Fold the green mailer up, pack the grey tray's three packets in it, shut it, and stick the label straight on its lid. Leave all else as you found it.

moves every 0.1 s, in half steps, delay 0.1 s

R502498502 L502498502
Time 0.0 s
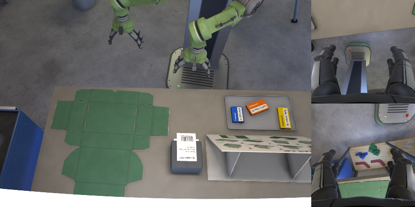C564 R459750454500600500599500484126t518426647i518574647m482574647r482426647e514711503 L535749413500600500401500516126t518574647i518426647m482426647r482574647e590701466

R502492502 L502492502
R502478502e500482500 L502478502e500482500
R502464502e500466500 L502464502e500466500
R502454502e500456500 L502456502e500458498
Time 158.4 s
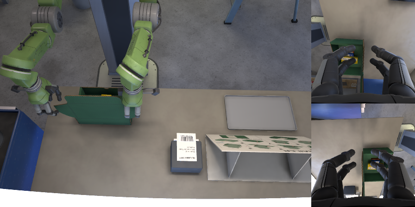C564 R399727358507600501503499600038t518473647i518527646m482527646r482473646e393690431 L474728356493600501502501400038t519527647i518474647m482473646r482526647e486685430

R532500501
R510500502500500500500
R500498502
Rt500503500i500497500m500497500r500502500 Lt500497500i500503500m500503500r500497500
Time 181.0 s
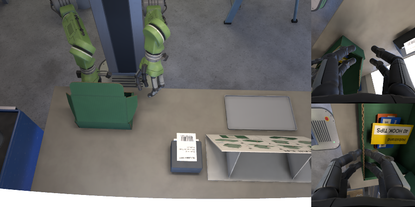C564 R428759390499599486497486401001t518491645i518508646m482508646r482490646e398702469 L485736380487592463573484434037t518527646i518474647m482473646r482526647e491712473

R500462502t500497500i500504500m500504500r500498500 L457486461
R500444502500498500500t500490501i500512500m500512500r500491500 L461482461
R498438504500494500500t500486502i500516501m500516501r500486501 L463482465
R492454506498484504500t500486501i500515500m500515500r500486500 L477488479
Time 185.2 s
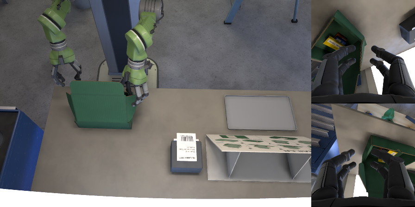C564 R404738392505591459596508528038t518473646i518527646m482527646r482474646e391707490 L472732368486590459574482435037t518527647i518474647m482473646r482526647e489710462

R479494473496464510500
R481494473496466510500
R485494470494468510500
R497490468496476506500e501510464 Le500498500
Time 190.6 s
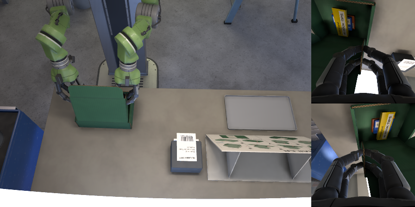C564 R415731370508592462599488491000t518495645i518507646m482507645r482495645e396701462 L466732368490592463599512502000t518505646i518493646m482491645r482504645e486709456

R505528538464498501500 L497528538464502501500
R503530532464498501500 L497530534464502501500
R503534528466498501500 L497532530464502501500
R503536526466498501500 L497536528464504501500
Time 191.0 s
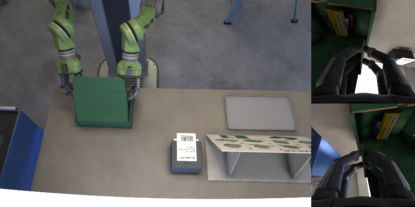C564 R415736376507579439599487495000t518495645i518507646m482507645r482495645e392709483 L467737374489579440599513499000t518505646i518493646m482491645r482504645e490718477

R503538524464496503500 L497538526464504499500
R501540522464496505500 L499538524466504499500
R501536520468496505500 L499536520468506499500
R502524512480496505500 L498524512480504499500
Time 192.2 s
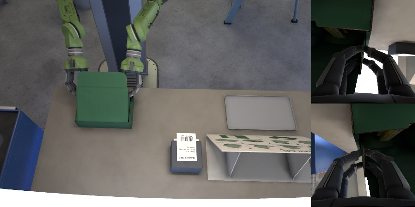C564 R415745382507555417599489501000t518495646i518507646m482507645r482494645e383712505 L467745380488555418599509491000t518505646i518493646m482492645r482504645e499719504

Ri500499500m500500499r500501500
R500502502i500501500m500501500r500501500
R500502502500498504500i500499500m500499500r500502499
R500500508t500499499i500502499m500503500r500499499
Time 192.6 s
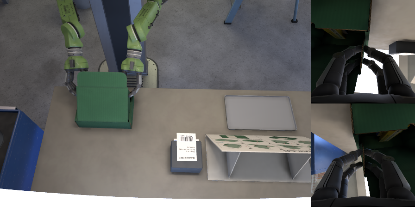C564 R415745382507556417599490502001t518492646i518509647m482509646r482492646e383712506 L467745380487555418599507489000t518505646i518493646m482491645r482504645e499719504

R501498518500496504500t500490499i500509499m500510500r500491499
R501494536504498502500t500483499i500515499m500515500r500484499 Lr500467477
R500490550508500500500t500483500i500512501m500511501r500484500
R488488548512504500500t500492501r500492501
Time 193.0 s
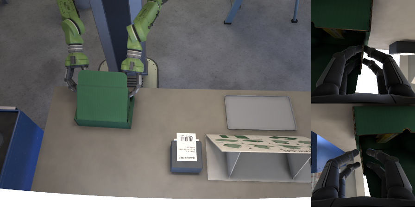C564 R415744387507557418600492503023t518480645i518519646m482519646r482482645e381711508 L467745380487555418599507489000t518505646i518493646m482491645r482504645e499719504

R473488539514508500500t500497501i500505501m500505501r500496501
R449492524516514501500i500504500m500505500r500498501
R430494508516518501500m500504500
R420494501516520499500
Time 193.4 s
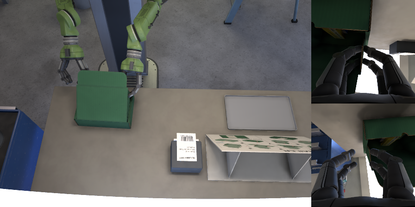C564 R407742395501566425599492494035t518474646i518525647m482525647r482475646e380707514 L467745380487555418599507489000t518505646i518493646m482491645r482504645e499719504

R424494500516518499500
R452498502510512502500
hold
hold
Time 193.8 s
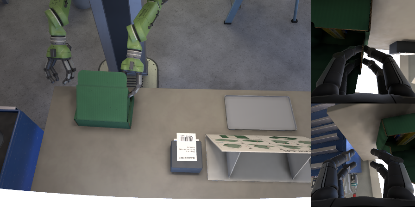C564 R394742395494572431598492483036t518474647i518526646m482526646r482474647e388706514 L467745380487555418599507489000t518505646i518493646m482491645r482504645e499719504

hold
hold
hold
R500500496
hold
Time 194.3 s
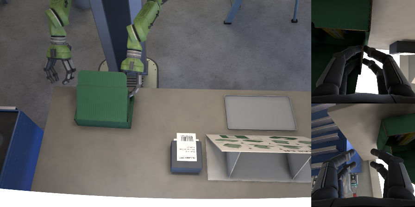C564 R394742395493572431598493483036t518474647i518526646m482526646r482474647e388706514 L467745380487555418599507489000t518505646i518493646m482491645r482504645e499719504

hold
hold
R496492492512492500500t500498500i500502500m500502500r500497500
R493482484526482499500t500497500i500503500m500503500e528514437
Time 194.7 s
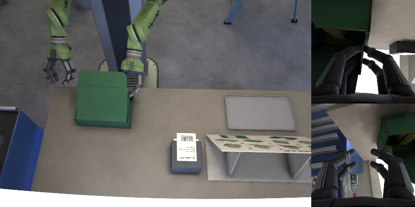C564 R394742395494573432598493484036t518474647i518526646m482526646r482474647e388706513 L467745380487555418599507489000t518505646i518493646m482491645r482504645e499719504

R493478480530478497500t500495500i500505500m500505500r500495500e525516417
R493478480530478497500t500498500i500503500m500503500r500497500 Lr500468478
R491478480530478499500t500496500i500504500m500504500r500495500
R491478482530478499500r500497500
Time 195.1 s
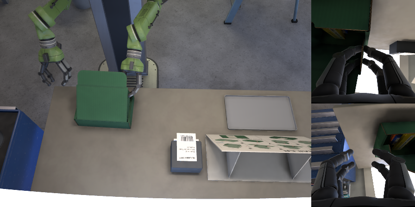C564 R392737391505586449600493498045t518470647i518530647m482530647r482470647e393708498 L467745380487555418599507489000t518505646i518493646m482491645r482504645e499718504

R491478482530478499500t500495500i500505500m500505500r500495500
R493478480530478499500t500498500i500503500m500503500r500498500
R495478480530478499500t500495500i500505500m500505500r500495500
R497480478528480499500t500498500i500503500m500503500r500497500
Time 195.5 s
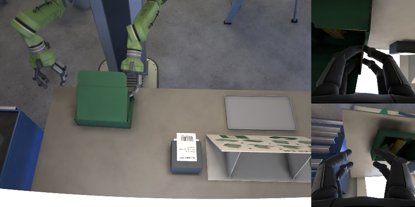C564 R391733387513595471599491513053t518466647i518534646m482534647r482466647e392703479 L467745380487555418599507489000t518505646i518493646m482491645r482504645e499718504

R501486476524480497500t500494500i500506500m500506500r500494500
R509490472520480497500t500498500i500503500m500503500r500497500
R519496467514482496500t500493500i500507500m500507500r500493500
R527500463510484496500t500498500i500502500m500502500r500498500
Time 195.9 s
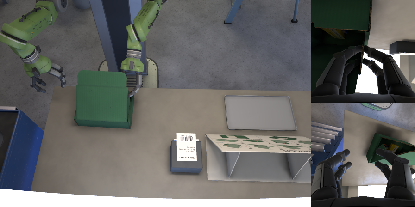C564 R392730382518598489595486526062t518461647i518539646m482539647r482461647e390695462 L467745380487555418599507489000t518505646i518493646m482491645r482504645e499718504

R533502461508486496500t500493500i500507500m500507500r500493500
R535504459506486494500t500498500i500502500m500502500r500498500
R533504457506484494500t500493500i500508500m500508500r500492500
R533504457506484494500t500498500i500502500m500502500r500497500
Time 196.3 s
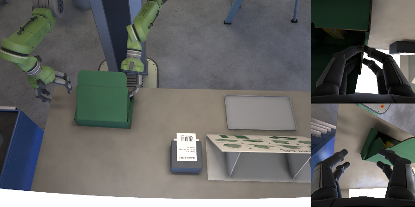C564 R399731373522597498591480536073t518456647i518544647m482544647r482456647e390691450 L467745380487555418599507489000t518505646i518493646m482491645r482504645e499718504

R535502459504486494500t500493500i500507500m500507500r500493500
R535502459504486494500t500498500i500502500m500502500r500498500
R535502459504486494500t500493500i500508500m500508500r500493500
R535502459504486494500t500498500i500502500m500502500r500498500
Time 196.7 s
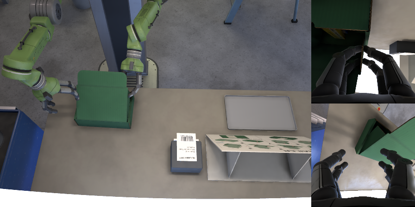C564 R407732363527596506585474545084t518450647i518550647m482550647r482450647e391687437 L467745380487555418599507489000t518505646i518493646m482491645r482504645e499718504

R535504459506484494500t500494500i500507500m500507500r500493500
R533504457506484494500t500499500i500501500m500501500r500499500
R533502459504486494500t500494500i500506500m500506500r500494500
R537504463504488494500t500490500i500510500m500510500r500490500
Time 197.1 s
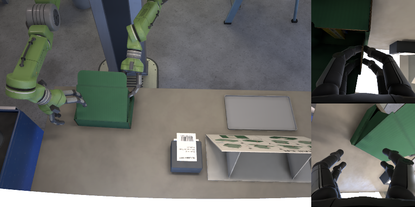C564 R414733354530594514578467553094t518445647i518555647m482555647r482445647e393681424 L467745380487555418599507489000t518505646i518493646m482491645r482504645e499718504

R545510475502490496500t500488500i500514500m500514500r500486500
R556516490500492496500t500489500
R566524508500496498500
R573530518
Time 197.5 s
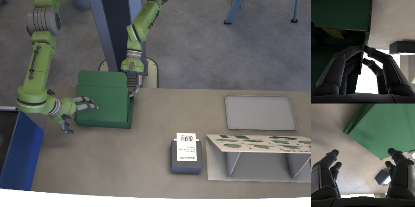C564 R425736350532593519573463558121t518432647i518568647m482568647r482432647e398677415 L467745380487555418599507489000t518505646i518493646m482491645r482504645e499718505

R571532522
R561532524t500501500
R537528523
R513526520 Lr500469479
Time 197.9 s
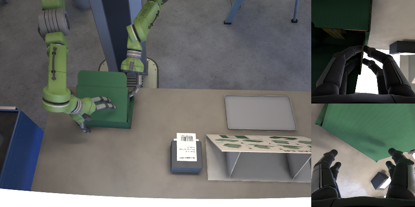C564 R439743354532593519573464558123t518431647i518569647m482569647r482431647e404682418 L467745380487555418599507489000t518505646i518493646m482491645r482504645e499718504

R500516512
hold
hold
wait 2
R498498502
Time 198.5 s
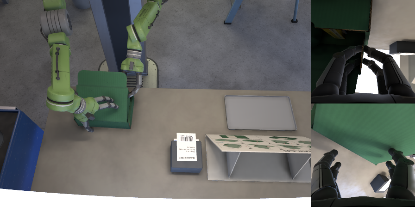C564 R440746356532593518573463558122t518431647i518569647m482569647r482431647e405685420 L467745380487555418599507489000t518505646i518493646m482491645r482504645e499718505

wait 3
L500500502t500486492i500521489m500519490r500483491
L498500504502502502500t500501500i500501500m500501500r500499500
R500498504 Li500499500m500499500r500501500
L498500506502500502500m500501500
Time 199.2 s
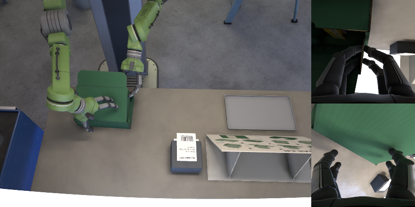C564 R440746356532593518573464558122t518431647i518569647m482569647r482431647e405685420 L467745380486555418599507488000t518507646i518492647m482490646r482505646e499718505

L498500506500500502500t500499499m500500499
L498500506500500502500m500501499
L498498512500502500500t500506500i500494500m500495500r500507500
L501496520t500514499i500487499m500487500r500516500
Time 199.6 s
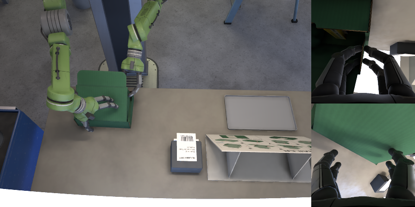C564 R440746356532593518573464558122t518431647i518569647m482569647r482431647e405685420 L467745381485556418599509488002t518508646i518491647m482489645r482506646e499718505

L501490536504500500500t500516500i500485500m500483501r500519501
L504486550510498500500t500509500i500490500m500490501r500512501
L514486548512496500500i500496501m500498501
L529490537512492500500t500503500i500496500m500499500r500504500
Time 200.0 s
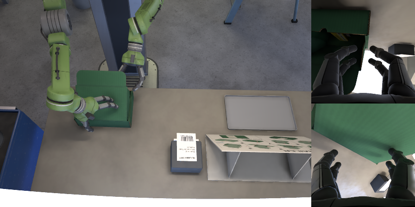C564 R440746356532593518573463558122t518431647i518569647m482569647r482431647e405685420 L468744389485560421599509488030t518523646i518477646m482474646r482523646e502716511

L551492520514488500500
L570494504516484497500
L580494495518480497500i500499500m500499500
L576494496516480497500
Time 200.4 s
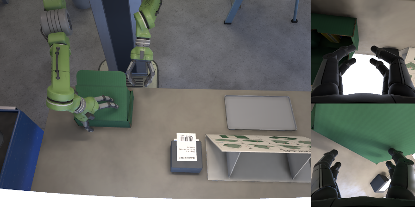C564 R440746356532593518573463558122t518431647i518569647m482569647r482431647e405685420 L480742393493568427600509499036t518526646i518474646m482474646r482526646e498714514

L546494497510488498500
L516498499
hold
hold
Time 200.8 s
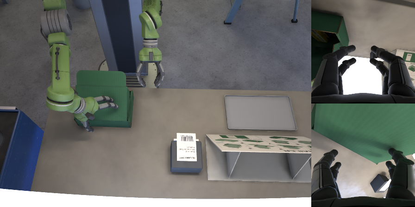C564 R440746356532593518573463558123t518431647i518569647m482569647r482431647e405685420 L489742392499572431599508507036t518526646i518474646m482474646r482526646e492715510

R498508508500496500500e500514502 L496494506514502500500
R498516514500494500500 L494488508526506499500
R498522514i500499500 L492484508532510501500
R500526512496498502500i500498500 L490486510534510501500t500499500i500502500m500502500r500498500
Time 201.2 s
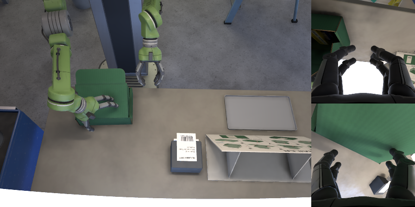C564 R440748358532593520571463560125t518431647i518572646m482569647r482431647e405687421 L488741393497580441600507505036t518526646i518474646m482474646r482526646e492715505

R500522514488496506500i500497501 L492486510534510501500t500498500i500505499m500505499r500495499
R503516516482494511500i500495501 L492486510532510501500t500490498i500515496m500515496r500485496
R503514516476496513500i500494502 L490486512532508501500t500499500i500502500m500502500r500498500
R502514514476496515500i500493502 L484486513530508501500t500493499i500509498m500509498r500491498
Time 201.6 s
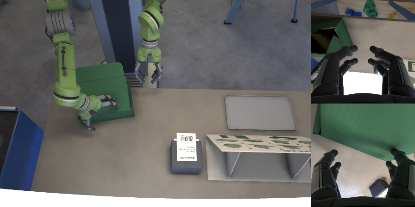C564 R440752359527596512571472564126t518431647i518573645m482569647r482431647e405692426 L486739396493592462600507499022t518520645i518482644m482482644r482518644e491714491

R502510510484498511500i500492503 L464488515526508503500t500502501i500495502m500495502r500505502
Ri500491503 L443494520520504505500t500498500i500503500m500503500r500497500
L427498524514502508500t500503501i500495502m500495502r500505502
Ri500491503 L419498529510502510500t500499501i500500501m500500501r500500501
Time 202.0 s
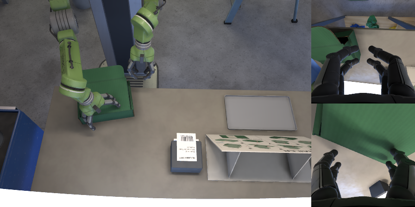C564 R440753361522597504572481567126t518431647i518572645m482569647r482431647e406697432 L477737400490597479599510496022t518520646i518482645m482482645r482518645e491710482

L417498529510502512500t500499500i500502500m500502500r500498500
Ri500490504 L417498529510502512500t500490496i500516494m500516494r500484494
Ri500489504 L417500529510502510500t500499500i500501500m500501500r500499500
Ri500489504 L421500527510502510500t500492498i500510497m500510497r500490497
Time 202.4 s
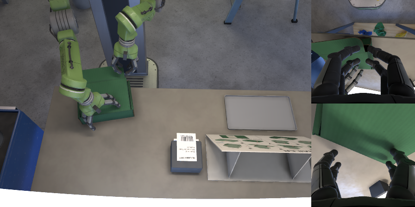C564 R440753361522597505571481567125t518431647i518572646m482569647r482431647e406697432 L459737406483598487598517496010t518515644i518489644m482489644r482511644e491710480

Ri500488504 L451498518t500503502i500493503m500493503r500507503
R498504502
Lt500504502
Ri500487503 L502500502500500502500
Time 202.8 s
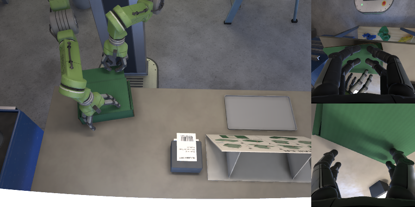C564 R440753361522597505572481567124t518431647i518571646m482569647r482431647e406697432 L450736409479597491598520496016t518516646i518485646m482485646r482515646e490711478

hold
hold
L502512490492488494500t500498500i500501500m500501500r500499500
L503524480484478489500t500496499i500505499m500505499r500495499
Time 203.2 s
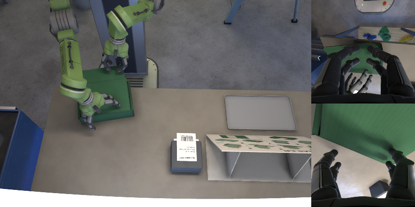C564 R440753361522597504572481567122t518431647i518569647m482569647r482431647e406697432 L450737409479597490598520497018t518517647i518483646m482483646r482517646e490711478

R498504502498498502500 L505526478482474487500t500499500i500501500m500501500r500499500
L505526480482474489500t500496498i500506498m500506498r500494498
L503532484486480490500t500501501i500499501m500499501r500501501
L502536490490488494500
